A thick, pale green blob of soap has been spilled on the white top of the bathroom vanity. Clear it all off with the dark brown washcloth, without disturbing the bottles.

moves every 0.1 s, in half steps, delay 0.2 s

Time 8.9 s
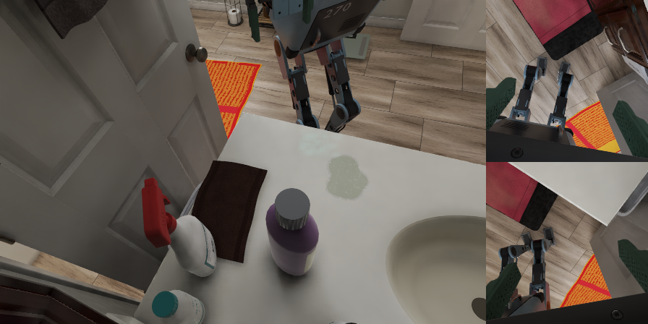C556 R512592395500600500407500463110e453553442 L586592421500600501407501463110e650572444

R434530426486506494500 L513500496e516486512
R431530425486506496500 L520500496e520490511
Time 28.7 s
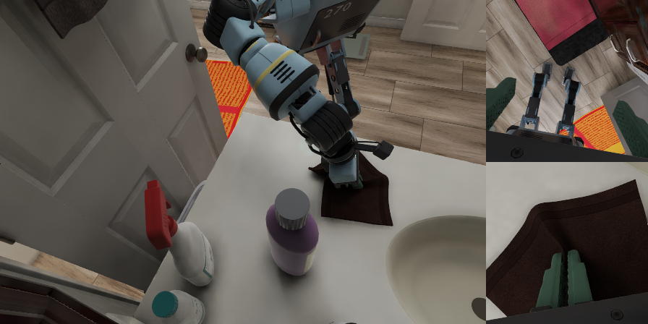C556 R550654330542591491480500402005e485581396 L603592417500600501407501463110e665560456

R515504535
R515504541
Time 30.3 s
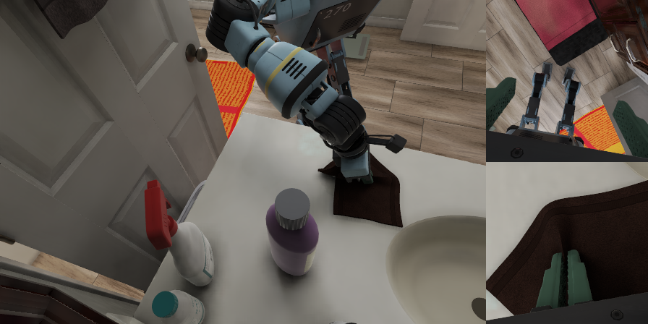C556 R557654334542590491480499402005e486582395 L603592417500600501407501463110e665560456

R482504482
R470504465
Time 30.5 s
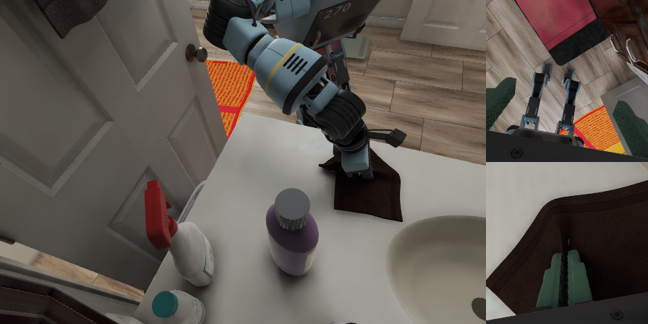C556 R558654337542590491479499402005e485581396 L603592418500600501407501463110e665560456

R464504457
R467504466
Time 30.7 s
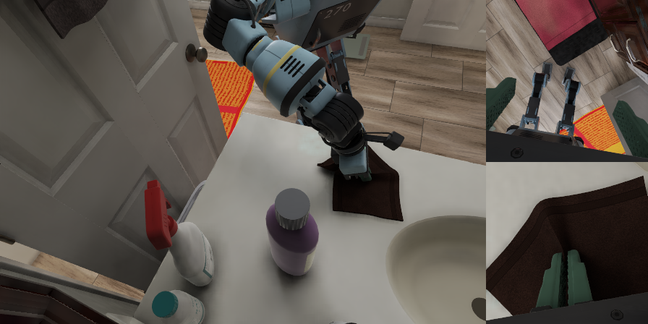C556 R555654334542590491480500402005e485582396 L603592418500600501407501463110e665560456

R471504482
R477504507
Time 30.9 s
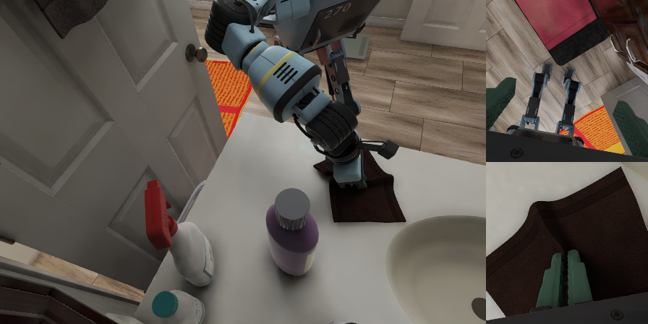C556 R553654331542590491480500402005e485584395 L603592418500600501407501463110e665560456

R483504528
R490504543
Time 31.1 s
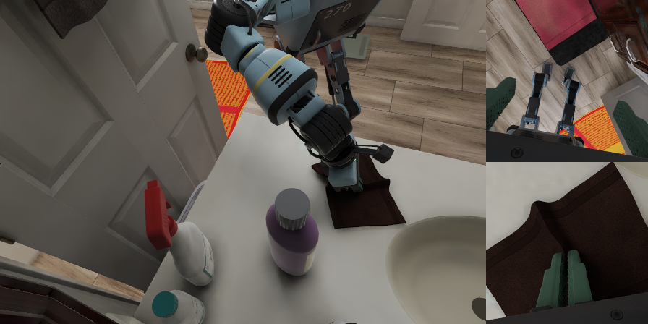C556 R549654329542590491480500402005e485585395 L603592417500600501407501463110e665560456

R491504547
R490504535
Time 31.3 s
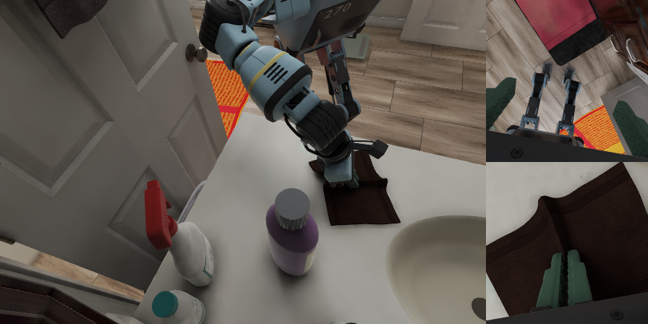C556 R548654332542590491480500402005e482584397 L603592417500600501407501463110e665560456

R486504517
R480504489
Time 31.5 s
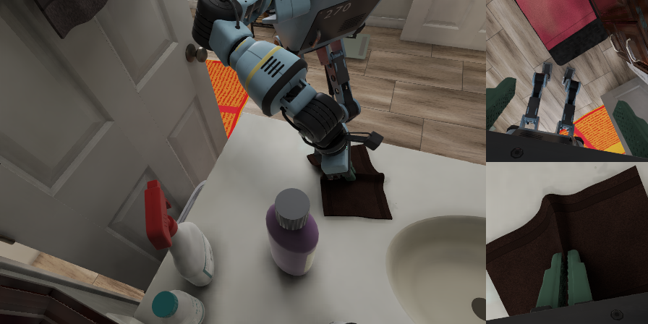C556 R547654337542590491479499402005e478583399 L603592418500600501407501463110e665560456

R475504468
R474504456
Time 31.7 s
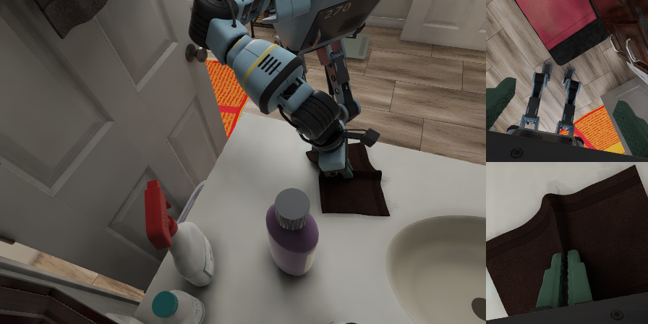C556 R546654338542590491480500402005e476582400 L603592418500600501407501463110e665560456

R474502456
R479504471
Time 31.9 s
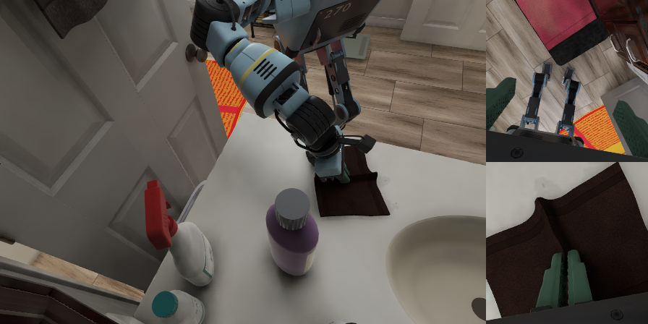C556 R543654334542590491480500402005e476584399 L603592418500600501407501463110e665560456

R483504493
R487502519
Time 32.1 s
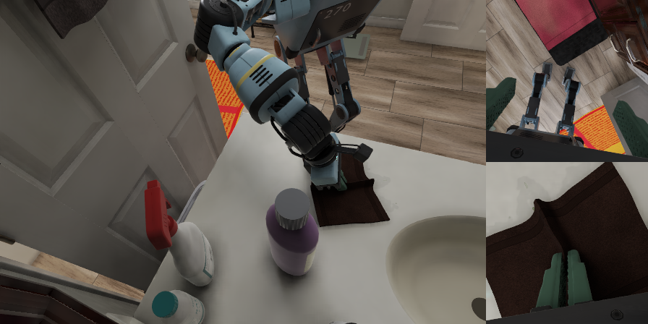C556 R541654330542590491480500402005e478585398 L603592417500600501407501463110e665560456

R489504539
R491504547
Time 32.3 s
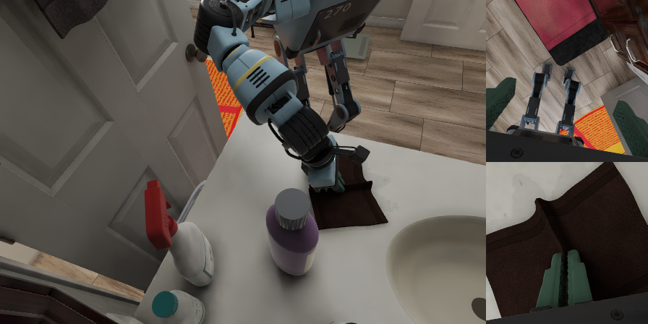C556 R539654330542590491480500402005e478586398 L603592417500600501407501463110e665560456

R490504543
R488504522
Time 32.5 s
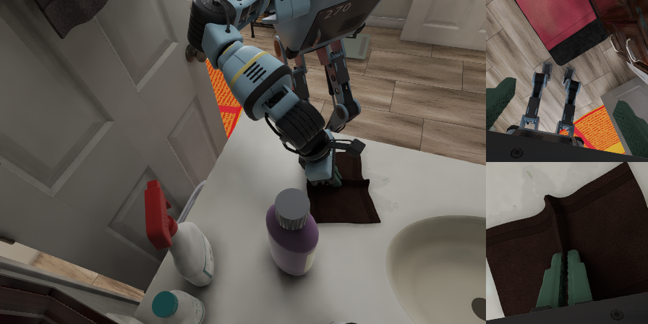C556 R539654334542590491480500402005e474585400 L603592417500600501407501463110e665560456

R481504500
R469504474
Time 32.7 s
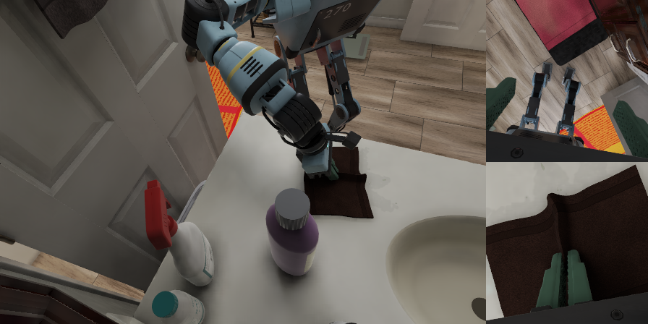C556 R538654338542590491480499402005e471584402 L603592418500600501407501463110e665560456

R458502458
R453502456
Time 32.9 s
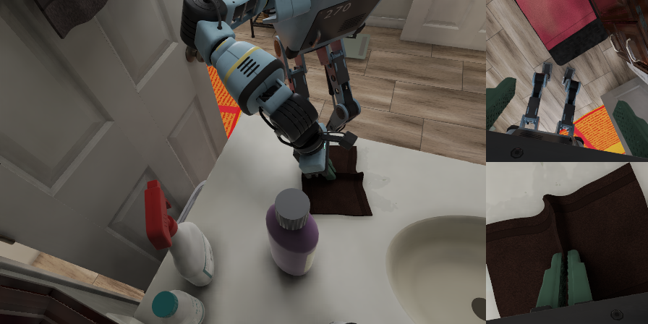C556 R536654338542590491480500402005e470584403 L603592418500600501407501463110e665560456

R452504465
R454504487
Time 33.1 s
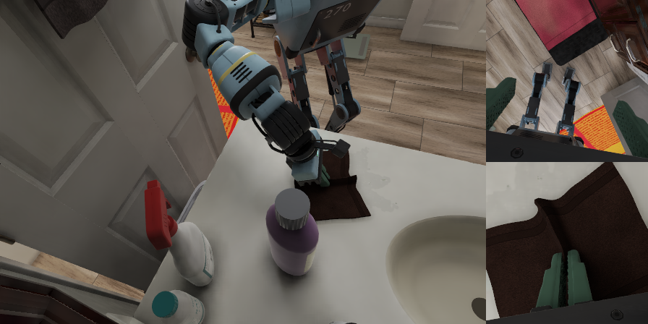C556 R531654333542590491480500402005e470586402 L603592418500600501407501463110e665560456

R457502511
R461502529
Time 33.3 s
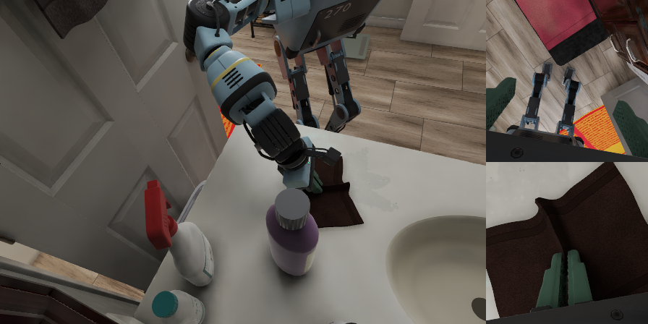C556 R526654329542590491480500402005e471587402 L603592417500600501407501463110e665560456

R462504539
R462504534
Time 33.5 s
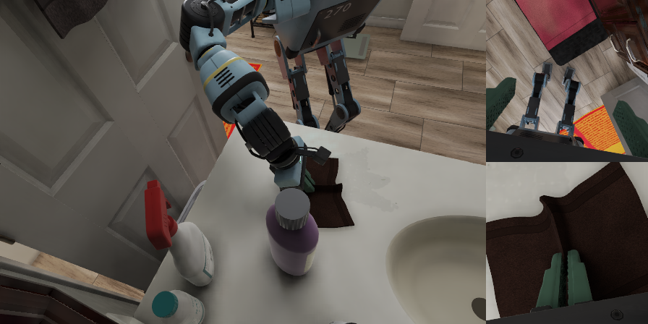C556 R522654331542590491480500402005e468587403 L603592417500600501407501463110e665560456

R461502524501500502500
R458502507
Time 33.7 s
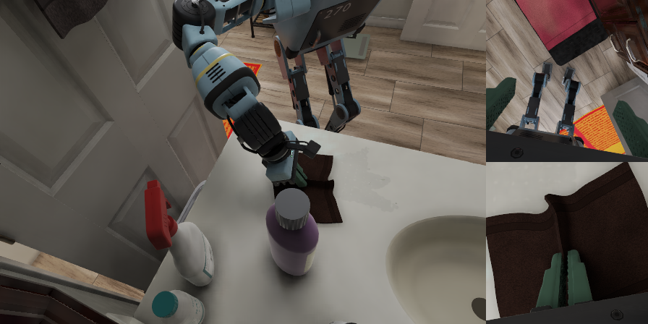C556 R518654336542590491480500402005e463588407 L603592417500600501407501463110e665560456

R454504493
R450504488
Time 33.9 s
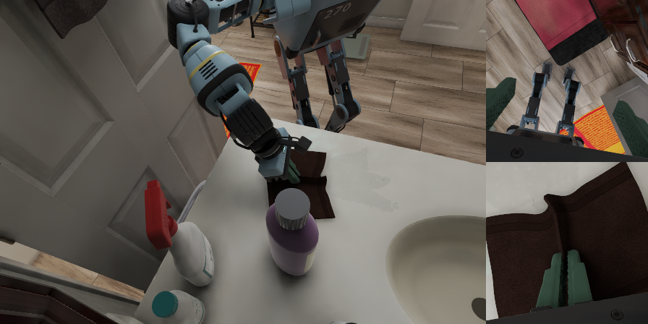C556 R514654338542591491479499402005e459588410 L603592418500600501407501463110e665560456

R445502490
R442502495
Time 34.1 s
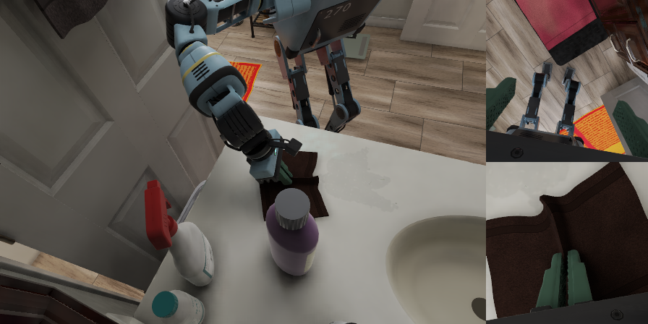C556 R509654337541591491480500402005e458589411 L603592418500600501407501463110e665560456

R441502499
R439502500
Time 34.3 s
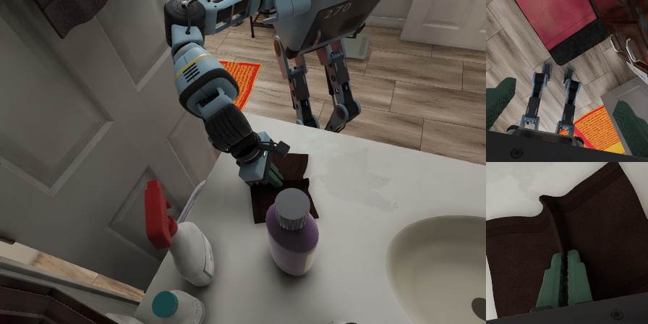C556 R505654336541591491480500402005e456590412 L603592418500600501407501463110e665560456

R437502500
R440502502
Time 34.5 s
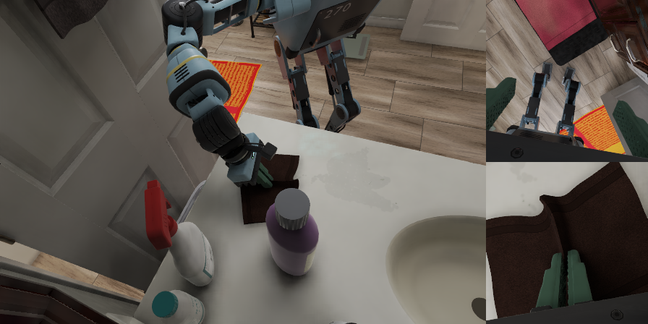C556 R497654336541591491480500402005e455591413 L603592417500600501407501463110e665560456

R448502501
R467502502
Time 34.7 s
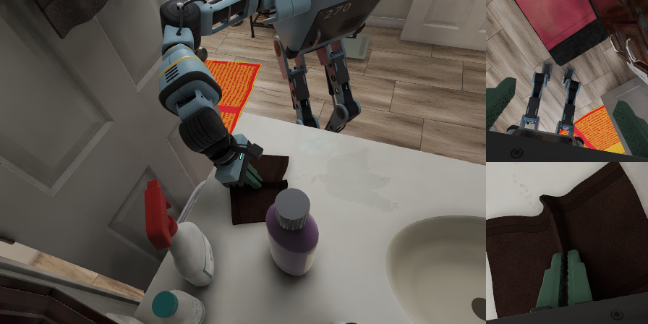C556 R490654336542591491480500402005e453592415 L603592417500600501407501463110e665560456

hold
hold
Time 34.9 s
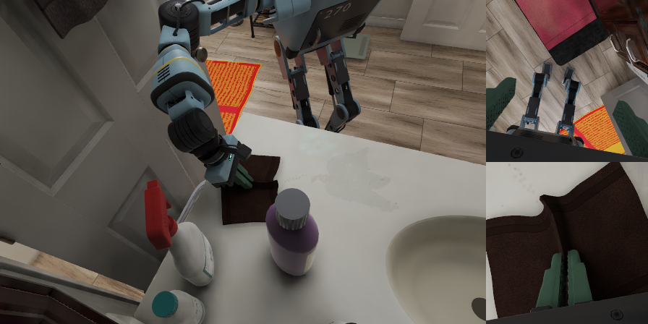C556 R485654336542591491479500402005e452593416 L603592418500600501407501463110e665560456

hold
hold
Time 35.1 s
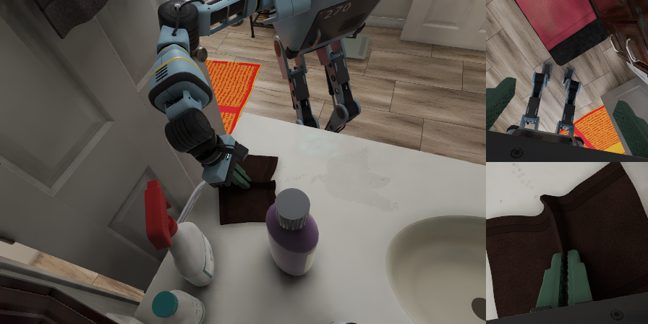C556 R485654336541591491480500402005e452593416 L603592417500600501407501463110e665560456

hold
hold
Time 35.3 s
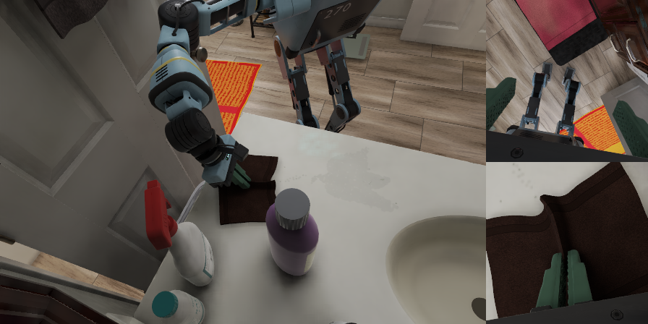C556 R485654336541591491479500402005e452593416 L603592417500600501407501463110e665560456

hold
hold
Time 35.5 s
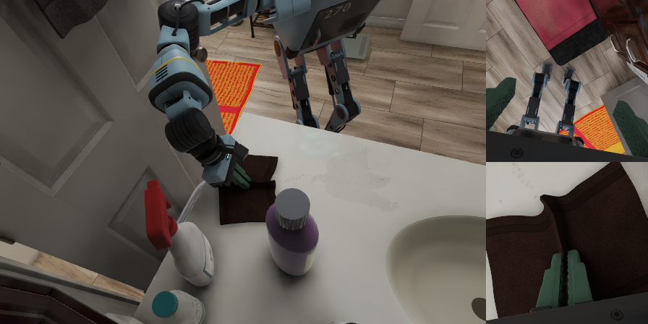C556 R485654336541591491479500402005e452593416 L603592417500600501407501463110e665560456

hold
hold
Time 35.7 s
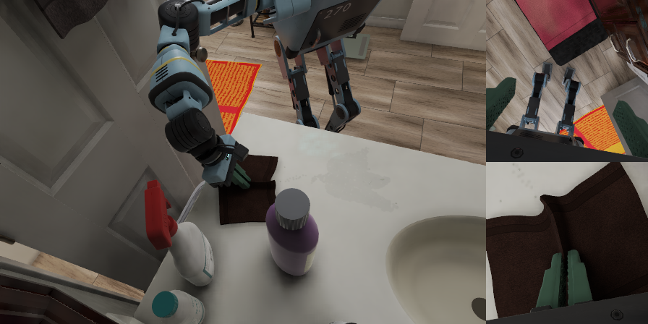C556 R485654336541591491479500402005e452593416 L603592417500600501407501463110e665560456

hold
hold
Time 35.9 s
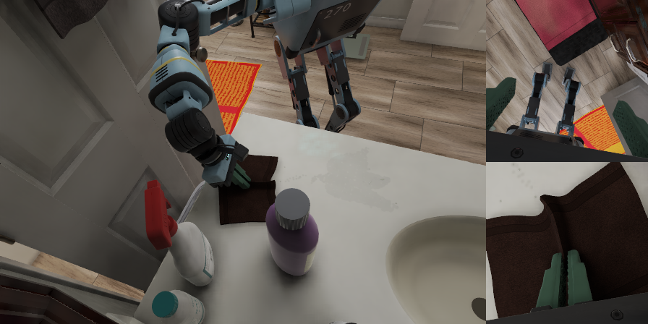C556 R485654336541591491479500402005e452593416 L603592417500600501407501463110e665560456

hold
hold
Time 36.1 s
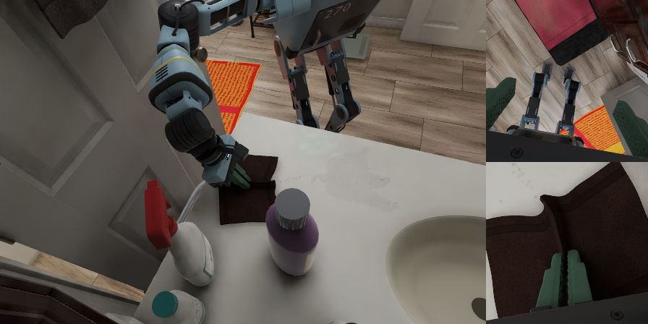C556 R485654336541591491479500402005e452593416 L603592417500600501407501463110e665560456

R529492498
R557484495
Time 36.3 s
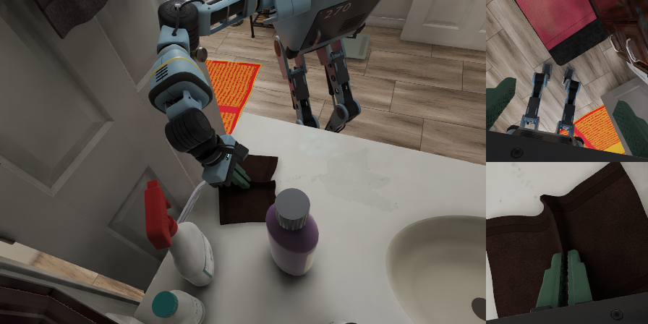C556 R485654336541591491479500402005e452593416 L603592417500600501407501463110e665560456

R574478494
R577476497
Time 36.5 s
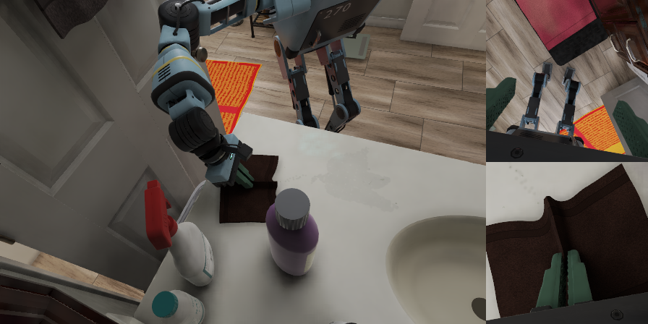C556 R489653336541591491480500402005e452592416 L603592417500600501407501463110e665560456

R577478497
R580482496
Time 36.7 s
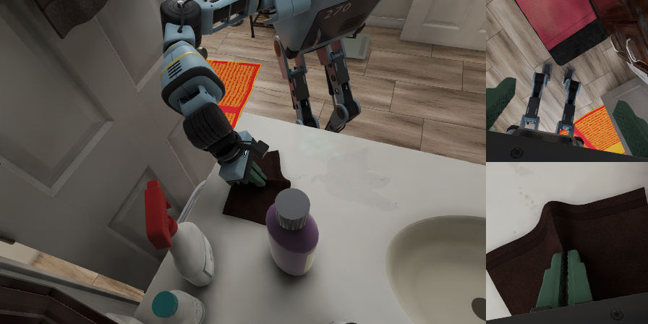C556 R497651335541591491480500402005e454590414 L603592417500600501407501463110e665560456

R582488496
R587494496
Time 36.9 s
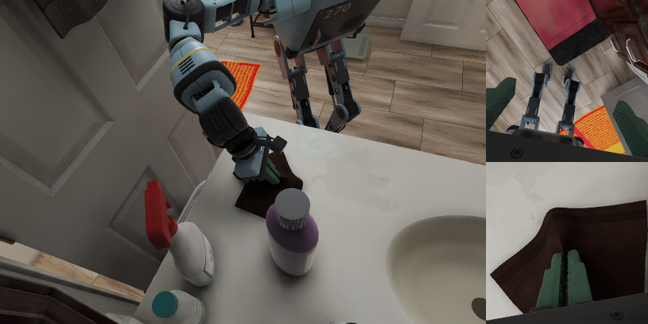C556 R505648335541591491479500402005e457588412 L603592417500600501407501463110e665560456

R587498496
R589500496
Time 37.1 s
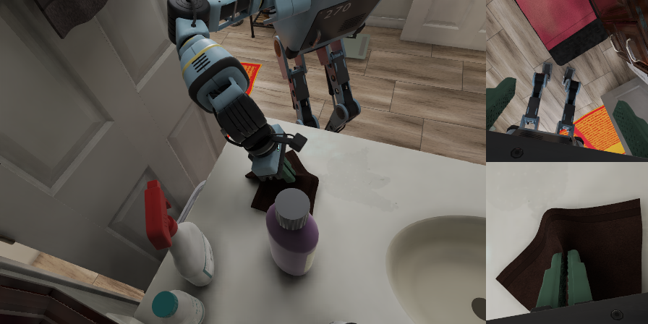C556 R514647334541591491479500402005e460586410 L603592417500600501407501463110e665560456

R589500496
R589500496
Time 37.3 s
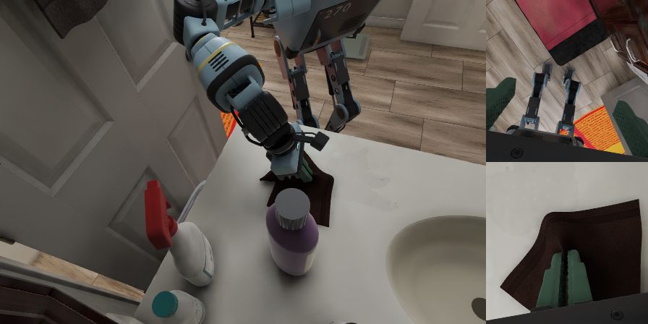C556 R522647334541591491479500402005e465584407 L603592417500600501407501463110e665560456

R589500496
R586500495
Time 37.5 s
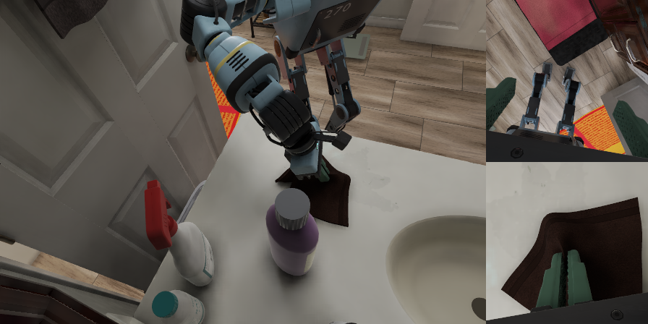C556 R534647333541591491479500402005e470583403 L603592417500600501407501463110e665560456

R585502497
R580504496
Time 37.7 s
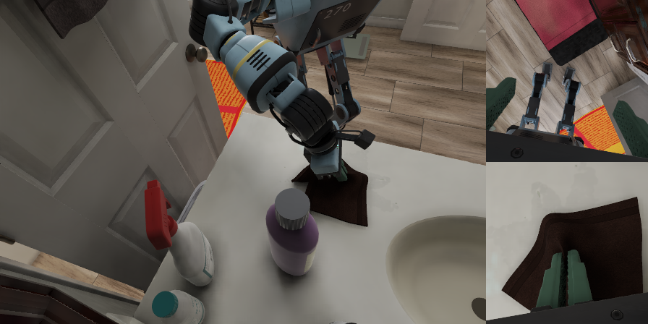C556 R543647333541591491479500402005e476581400 L603592417500600501407501463110e665560456

R562512498
R542522500
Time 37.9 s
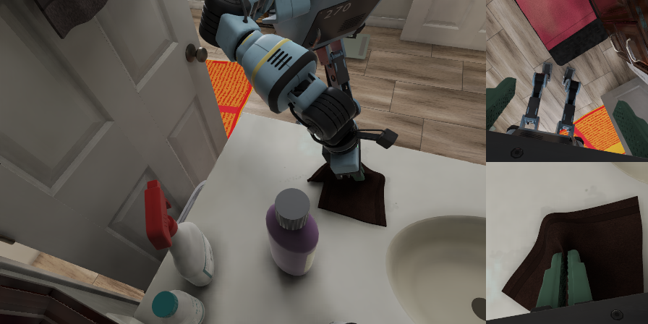C556 R550647332541591491479500402005e483581397 L603592417500600501407501463110e665560456

R520528504
R509526508
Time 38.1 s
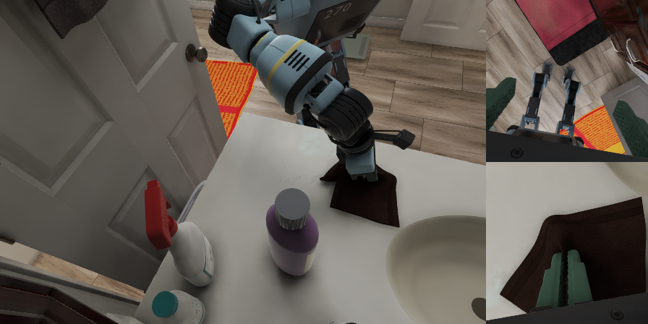C556 R559649332541591491479500402005e488581395 L603592417500600501407501463110e665560456

R504518513
R505510515
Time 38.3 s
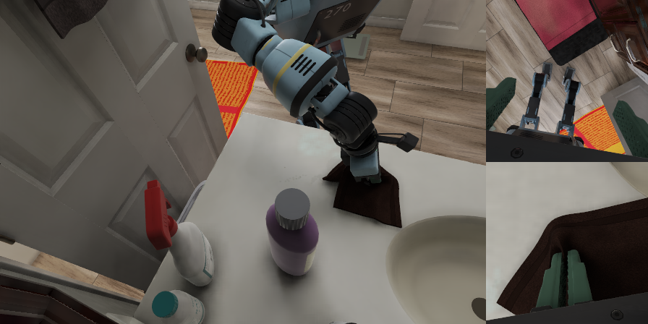C556 R560652332541591491479500402005e490582394 L603592417500600501407501463110e665560456

R505508509
R505508494502500499500
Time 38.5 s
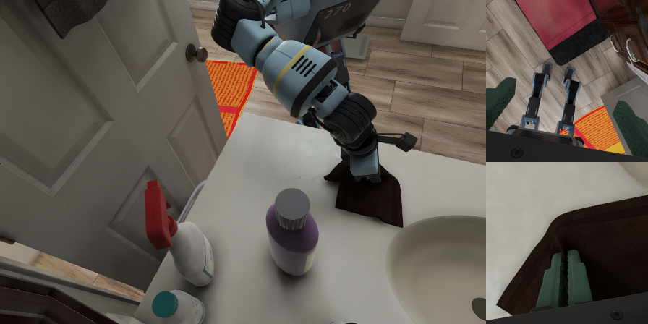C556 R561653334541591491479499402005e490582394 L603592417500600501407501463110e665560456

R506508477
R503508463
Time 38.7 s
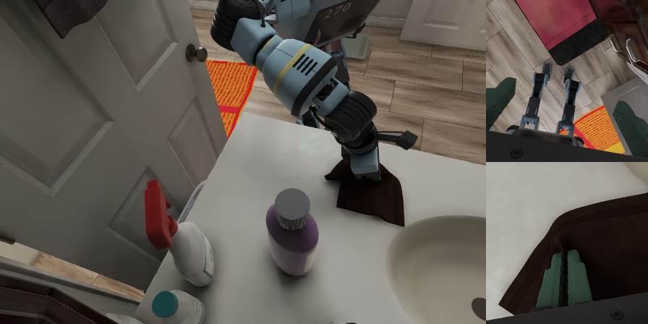C556 R562653335541591491479499402005e489582395 L603592418500600501407501463110e665560456

R502508460
R503508461
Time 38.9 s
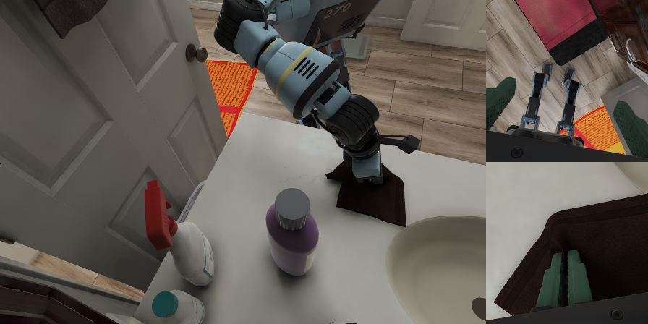C556 R562654333542591491479500402005e491583394 L603592418500600501407501463110e665560456

R506506477
R510508499
